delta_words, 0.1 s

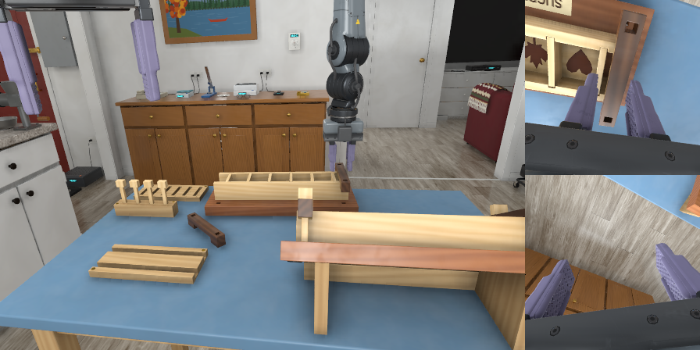R -163 37 324, 0 100 0, 89 0 46, 94. L 194 310 822, 0 100 -1, 100 0 -8, 34. Base. Camera 1263, -2 37 93, 100 5 0

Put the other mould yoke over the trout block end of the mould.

R right 0 L left 46 up 6 near 15 ccw 5 open 10
